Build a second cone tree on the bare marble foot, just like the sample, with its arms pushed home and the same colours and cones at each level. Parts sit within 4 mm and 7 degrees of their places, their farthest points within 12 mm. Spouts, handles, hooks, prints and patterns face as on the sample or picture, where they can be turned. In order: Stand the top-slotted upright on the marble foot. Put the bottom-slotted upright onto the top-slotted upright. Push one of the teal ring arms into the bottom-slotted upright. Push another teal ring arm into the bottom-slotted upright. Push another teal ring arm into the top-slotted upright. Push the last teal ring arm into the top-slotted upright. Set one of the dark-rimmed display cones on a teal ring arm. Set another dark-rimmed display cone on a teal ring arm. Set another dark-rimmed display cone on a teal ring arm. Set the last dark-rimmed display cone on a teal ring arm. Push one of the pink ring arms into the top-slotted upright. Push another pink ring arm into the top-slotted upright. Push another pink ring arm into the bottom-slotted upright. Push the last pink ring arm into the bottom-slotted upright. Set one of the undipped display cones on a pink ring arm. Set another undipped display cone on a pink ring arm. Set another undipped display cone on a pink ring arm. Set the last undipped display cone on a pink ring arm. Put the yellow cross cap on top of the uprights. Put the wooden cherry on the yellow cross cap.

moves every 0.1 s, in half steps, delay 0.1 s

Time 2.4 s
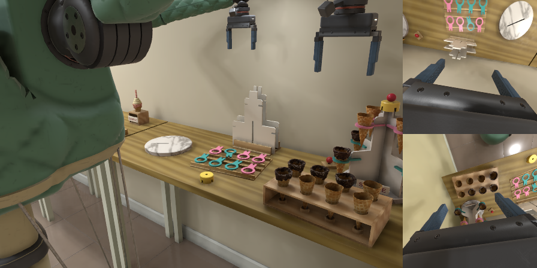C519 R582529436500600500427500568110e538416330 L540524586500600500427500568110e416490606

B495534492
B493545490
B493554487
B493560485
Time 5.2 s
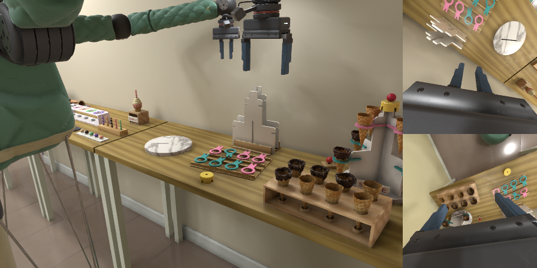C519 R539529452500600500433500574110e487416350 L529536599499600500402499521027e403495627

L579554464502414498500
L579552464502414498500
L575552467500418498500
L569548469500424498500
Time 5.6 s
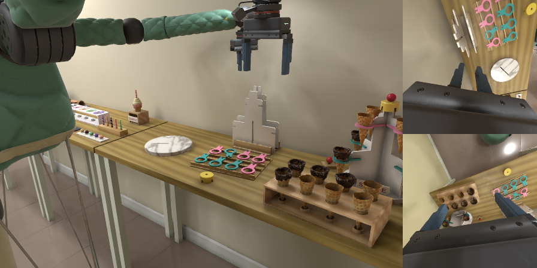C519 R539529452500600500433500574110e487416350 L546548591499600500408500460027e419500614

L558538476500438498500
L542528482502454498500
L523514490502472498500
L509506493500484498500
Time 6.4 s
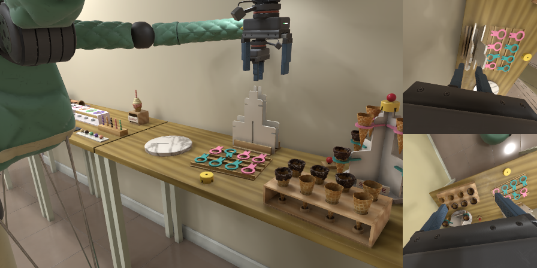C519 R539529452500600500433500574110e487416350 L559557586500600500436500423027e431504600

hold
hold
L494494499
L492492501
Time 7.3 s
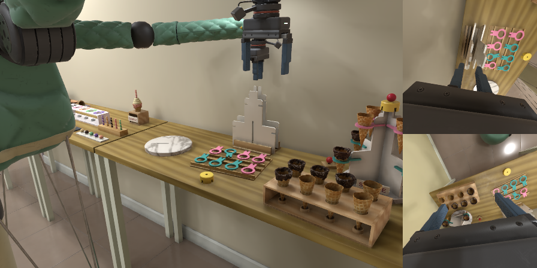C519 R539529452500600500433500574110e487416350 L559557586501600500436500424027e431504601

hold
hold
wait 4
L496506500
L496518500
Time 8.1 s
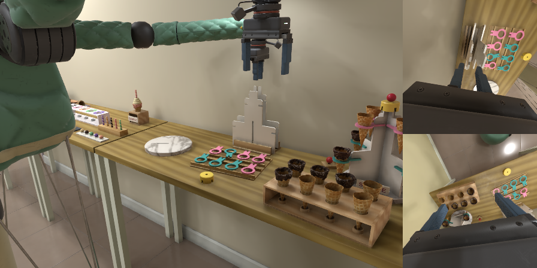C519 R539529452500600500433500574110e487416350 L559557586501600500436500424027e431504601

L496534502
L496546502502500500500
L494552501
L494548501
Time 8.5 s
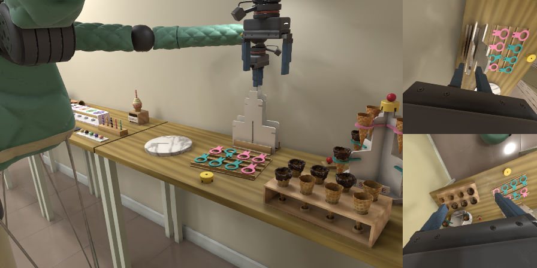C519 R539529452500600500433500574110e487416350 L559565586500600500436501424027e431508600

L496542500500500500500
L496534500
L496526498
L496514500
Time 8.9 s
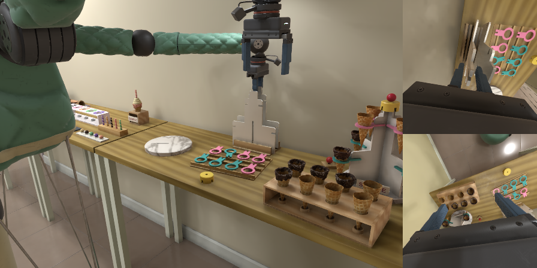C519 R539529452500600500433500574110e487416350 L559574586500600501435500424027e431512600

L496504500
hold
L496496500500500500473
L496496498
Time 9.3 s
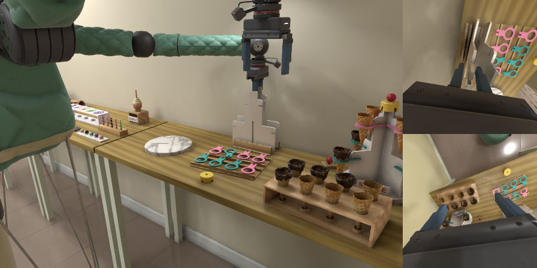C519 R539529452500600500433500574110e487416350 L559576586500600501436500424027e431514599

hold
hold
hold
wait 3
L496488500
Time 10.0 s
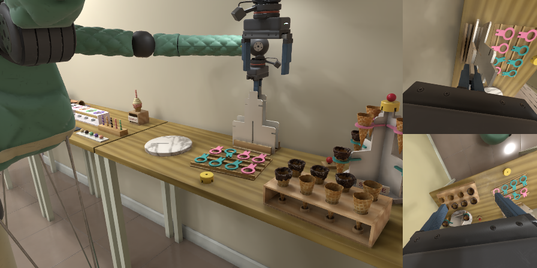C519 R539529452500600500433500574110e487416350 L559576586500600500435500424005e431514599

L496474500
L496452500
L496434500
L496418500
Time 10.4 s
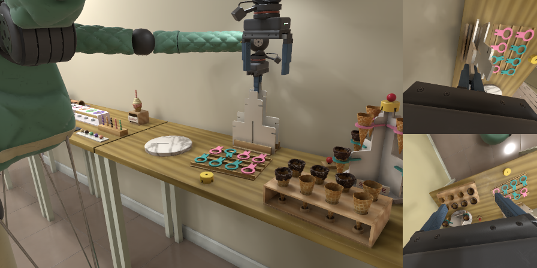C519 R539529452500600500433500574110e487416350 L559570586500600501435500424005e431511600

L496406498
L496402498
L496402500
L496404500
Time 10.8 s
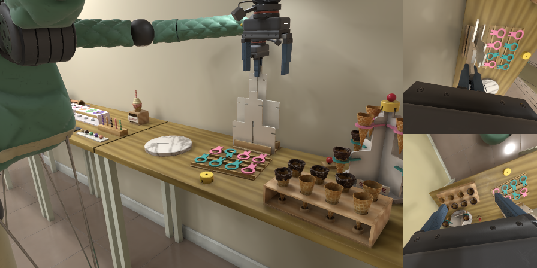C519 R539529452500600500433500574110e487416350 L559551586500600501436500424005e431502601

L496404500
L496404500
L496404500
L496404498
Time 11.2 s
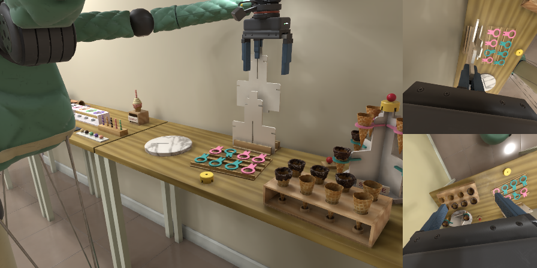C519 R539529452500600500433500574110e487416350 L559532587500600501435500424005e432492600

L490404499
L476406500500498500500
L460408504500494500500e496470498
L436410508500492500500
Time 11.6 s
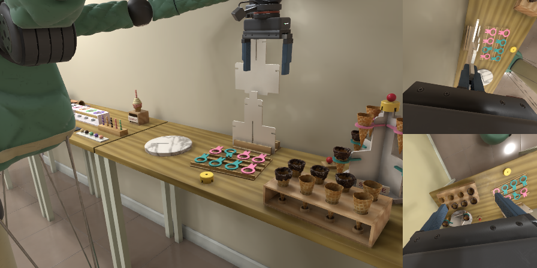C519 R539529452500600500433500574110e487416350 L556512586500600501436500423005e431481600

L419414512500490500500e461458536
L407422513498486500500e442444546
L403438511498486500500e438436544
L401474511500486500500e433462551
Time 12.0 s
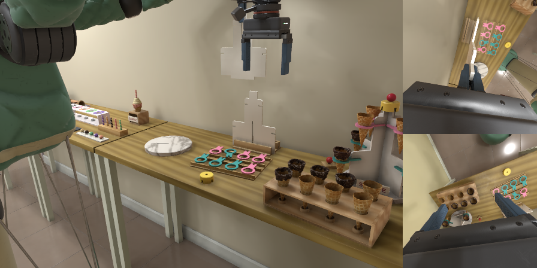C519 R539529452500600500433500574110e487416350 L540496589500600500443500418005e419472610

L403512511500486500500e435500554
L405554511498486502500
L409580513498486502500
L409594513498484500500
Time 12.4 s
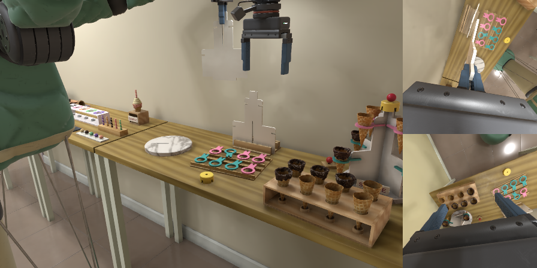C519 R539529452500600500433500574110e487416350 L520501591500600501451501413005e402468624

L407594513500486500500
L405592511500486502500
L402592509500486502500
L408588509498486500500
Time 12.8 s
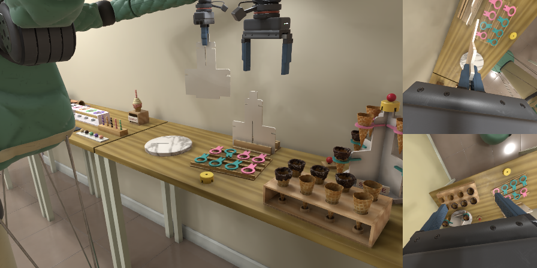C519 R539529453500600500433500574110e487416350 L501521594500600501461501408005e385479636

L406592509498486500500
L407594511498486500500
L409590513500486500500e430546525
L409588513500486502500e432538521
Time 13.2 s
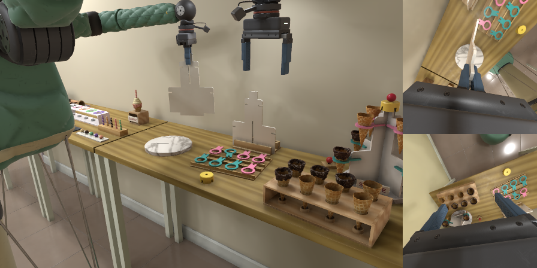C519 R539529452500600500433500574110e487416350 L482541596500600500471500404005e367490644

L409588511500486502500
L410586509500486500500
L416578508500488500500
L429566509498490500500e446554505
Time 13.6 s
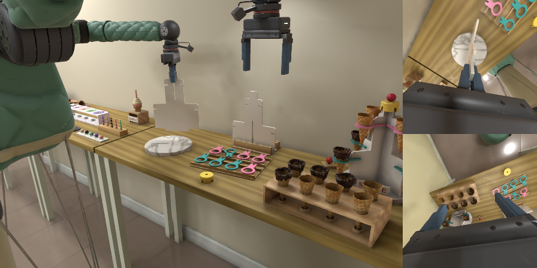C519 R539529452500600500433500574110e487417350 L464560598500600501481501402005e350498648

L446550507498492500500e462546502
L468530505
L484512502500498500500
hold
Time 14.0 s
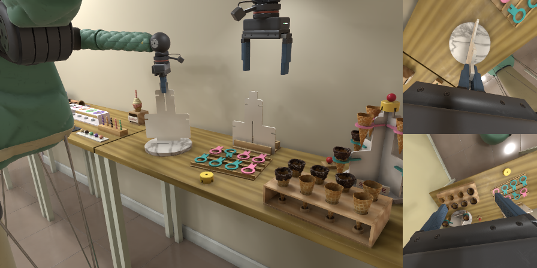C519 R539529452500600500433500574110e487417350 L454569599500600500485500401005e339506650

L496498498
hold
hold
hold
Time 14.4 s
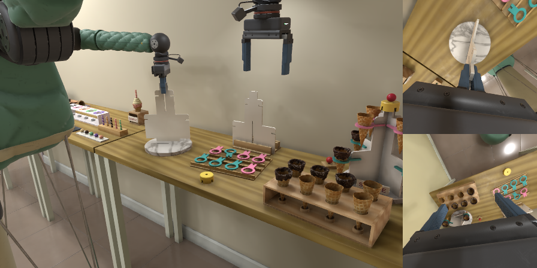C519 R539529452500600500433500574110e487417350 L454570599500600500486500401005e338506650

hold
hold
hold
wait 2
L498502500
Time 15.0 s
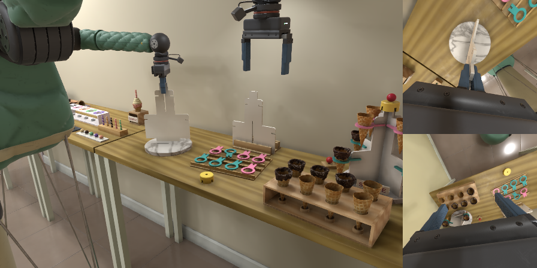C519 R539529452500600500433500574110e487416350 L454570599500600500486500401005e338506650

L498506500
L498512500
L496514500
L496516500
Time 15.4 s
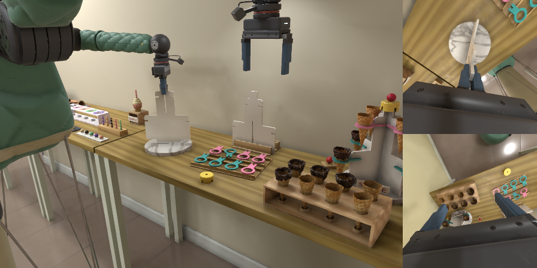C519 R539529452500600500433500574110e487416350 L454571599500600500486500401005e339507650

L496514500
L496512498
L498512498
L498512500
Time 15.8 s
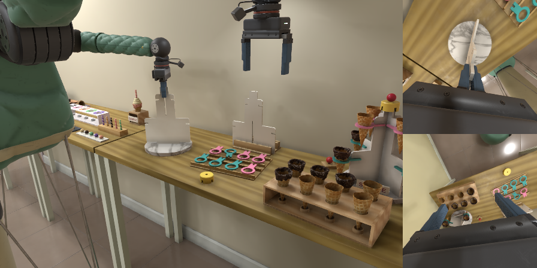C519 R539529452500600500433500574110e487416350 L454575599500600500486500401005e339509649

L498512500500500500500
L496510500
L496508500
hold
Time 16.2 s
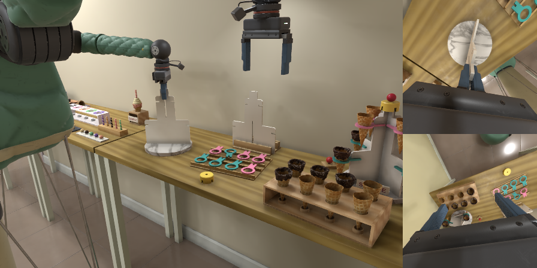C519 R539529452500600500433500574110e488416350 L454576599500600500486500401005e339510649

L498508500
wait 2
L498502500
L498498500500500500521
hold
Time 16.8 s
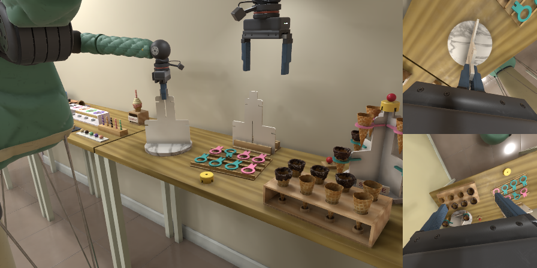C519 R539529452500600500433500574110e488417351 L454577599500600500486500401005e339510649

hold
hold
L494494499
L494486501
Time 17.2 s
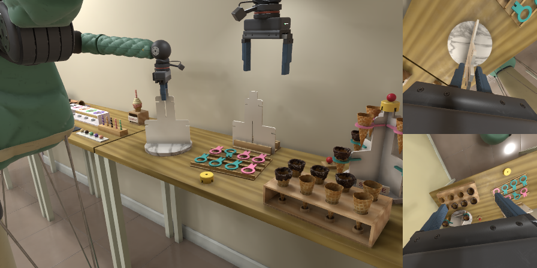C519 R539529452500600500433500574110e487417350 L455577599499600500486500401026e339510649

L496474500
L498454500
L500436500
L508426497500502500500
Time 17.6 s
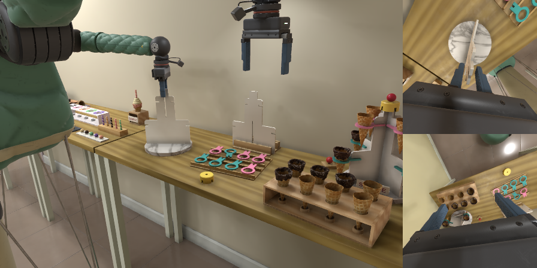C519 R539529452500600500433500574110e487416350 L454572599500600500486500401026e339508650

L521426492500504500500e534464499
L549444485500508500500
L578462480500512500500
L604486474500516500500
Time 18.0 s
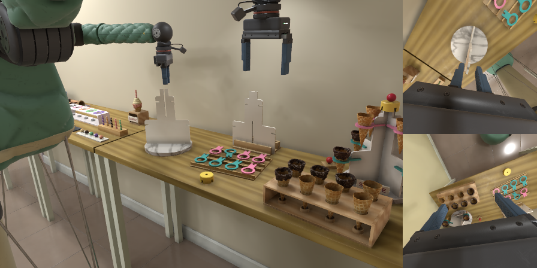C519 R539529452500600500433500574110e487417350 L460558597500600500483500402026e345501649

L622498470500518500500
L628504468500520500500
L628504468500520498500
L628502468502520498500
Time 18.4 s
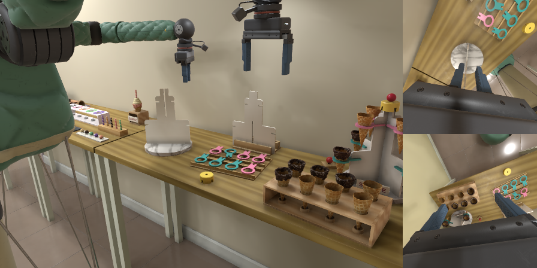C519 R539529452500600500433500574110e487417350 L485557592499600500471500404026e369501644

L626502468502520498500e627500440
L626502468500520498500
L630504468500520496500
L630506470500520496500
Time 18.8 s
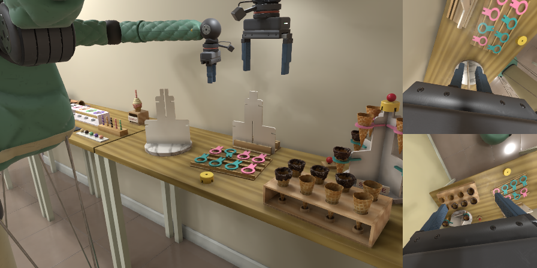C519 R539529452500600500433500574110e487416350 L512557585499600500457500410026e394500632

L630504470502520498500
L626502470502520498500
L618502471502518498500
L590502477500514498500
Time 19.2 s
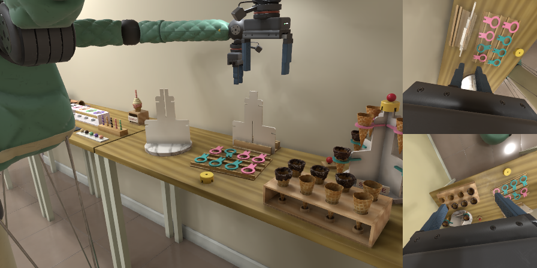C519 R539529452500600500433500574110e487416350 L540559578499600500444500417026e418501615

L567500484500510498500
L538498494502506498500
L516498498502504498500
hold
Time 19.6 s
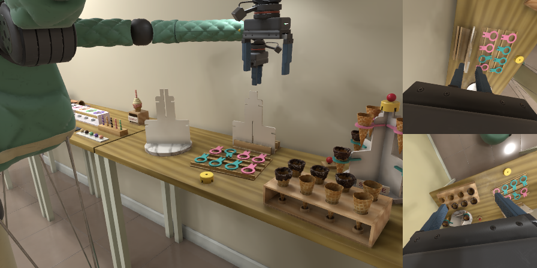C519 R539529452500600500433500574110e487416350 L556560574499600500438500422026e431501602

L498498502500500498500
hold
hold
hold
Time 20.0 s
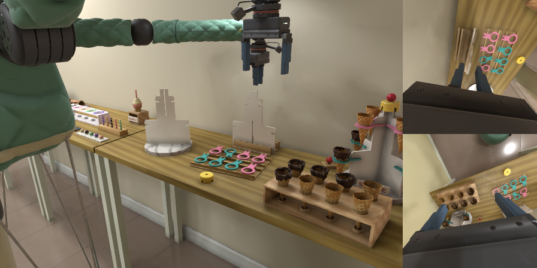C519 R539529452500600500433500574110e487416350 L557560575500600500437500422026e431501601

L496496498
hold
hold
hold
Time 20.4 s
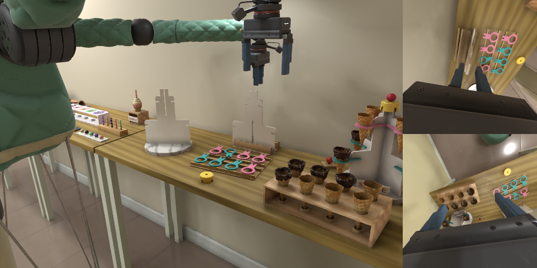C519 R539529452500600500433500574110e487416350 L557560574500600501437500422026e431501601

hold
hold
hold
L496504500
L496516500
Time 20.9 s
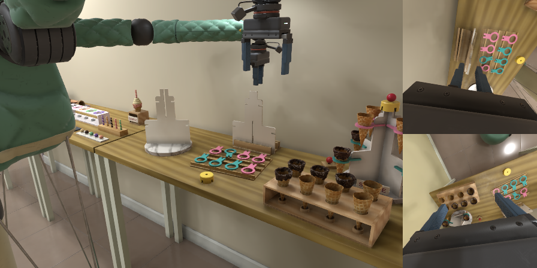C519 R539529452500600500433500574110e487416350 L557560574500600500437500422026e431501601

L496532500
L496544500
L494550501
L494548501
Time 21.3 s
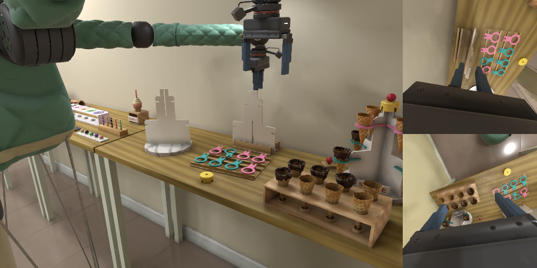C519 R539529452500600500433500574110e487416350 L557566574500600501437500422026e431505600

L496542500
L496538498
L496536498
L496532500
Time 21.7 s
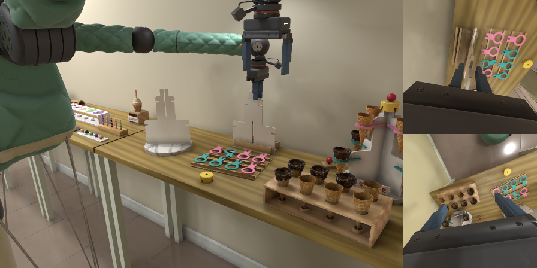C519 R539529452500600500433500574110e487416350 L557576574500600500437500422026e431510600

L496524500
L496512500
L496504498
hold
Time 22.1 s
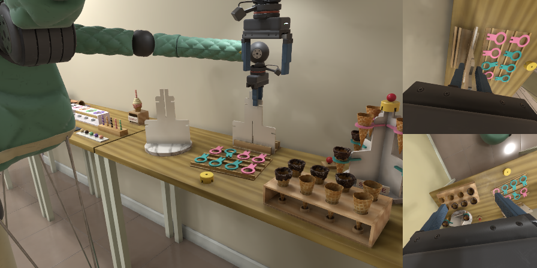C519 R539529452500600500433500574110e487416350 L557582574500600501437500422026e431513599

L496496498500500500474
L496496500
hold
hold
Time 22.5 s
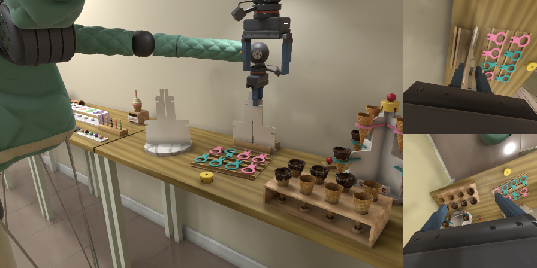C519 R539529452500600500433500574110e487416350 L557583574500600501437500422016e432513599

hold
hold
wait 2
L496488500
L496474500
